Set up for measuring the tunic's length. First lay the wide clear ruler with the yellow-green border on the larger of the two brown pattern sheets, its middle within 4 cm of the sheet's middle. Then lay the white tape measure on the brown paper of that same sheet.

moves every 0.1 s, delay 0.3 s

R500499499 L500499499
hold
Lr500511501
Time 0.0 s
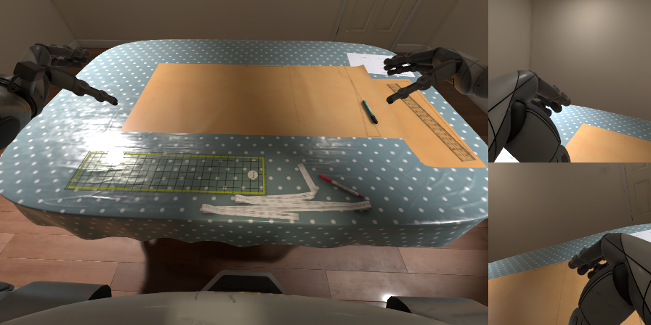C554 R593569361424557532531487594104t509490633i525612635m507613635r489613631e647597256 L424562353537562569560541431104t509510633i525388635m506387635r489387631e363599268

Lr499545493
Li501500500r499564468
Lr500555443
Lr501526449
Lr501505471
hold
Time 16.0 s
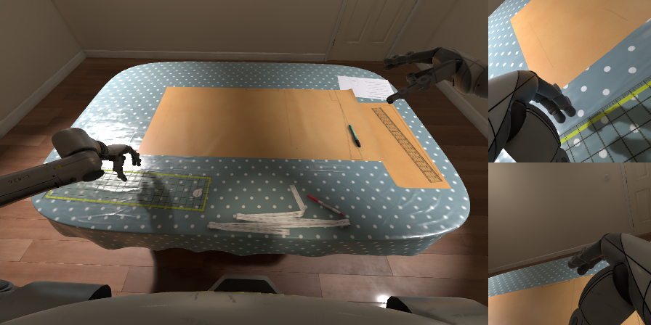C554 R593569361424557532531487594104t509490633i526612635m507613635r489543571e647597256 L398659357499598483491483402064t512489634i526409635m507409635r489457572e354578266

L499505487
L499502480
L498502473
L497502467
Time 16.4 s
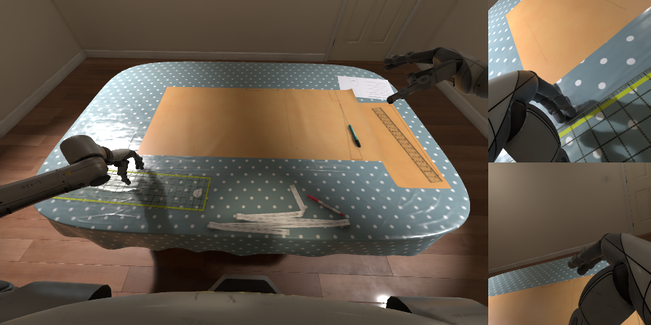C554 R593569361424557532531487594104t509490633i526612635m507613635r489543571e647597256 L398665357499599483491483402064t512489634i526408635m507409635r489457572e355583266

L496502464
L496502464m500502500
L497502464i500502500e494484481
L497502464498500500500
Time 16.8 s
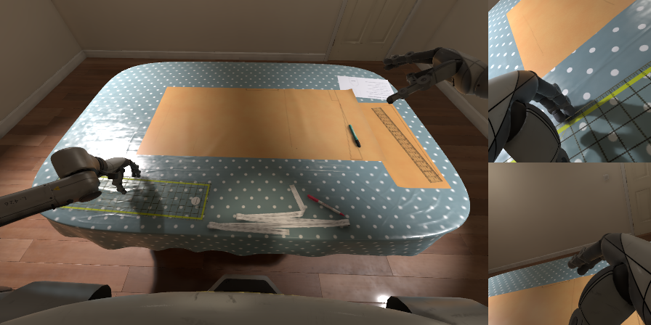C554 R593569361424557532531487594104t509490633i526612635m507613635r489543571e647597256 L397665346499599484491484402065t512489634i526408635m507408635r489457572e353580258

L496502464
L497502466i500502500m500502501
L497502473m500503501
L498502481i499502500
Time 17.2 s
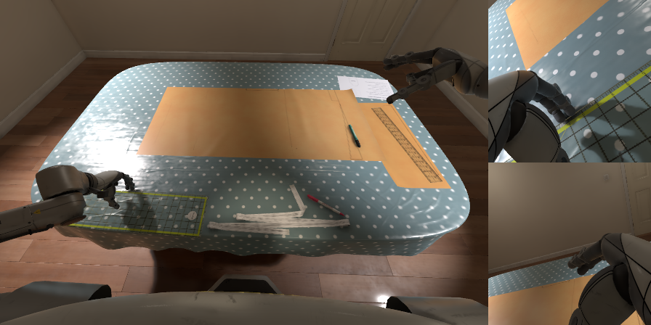C554 R593569361424557532531487594104t509490633i526612635m507613635r489543571e647598256 L396665332499599484491484402065t512489634i526408635m507408635r489457572e350573249

L499502489i499502500
hold
hold
hold
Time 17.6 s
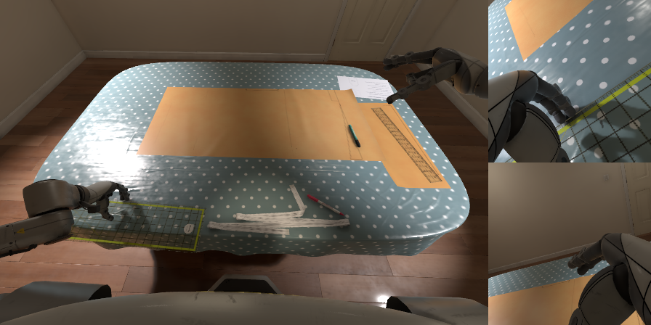C554 R593569361424557532531487594104t509490633i526612635m507613635r489543571e647598256 L395665323499599484491484402063t512489634i525410635m507410635r489457572e348568242

L499497499i501500500
L499491499500500500500t500499500i500502500m500503500
L499486497503500500500t501495500i500505500m500506500
L500484494508500499500t501492500i500508500m500508499
L500488487513500498500t502490500i500510500m500510500
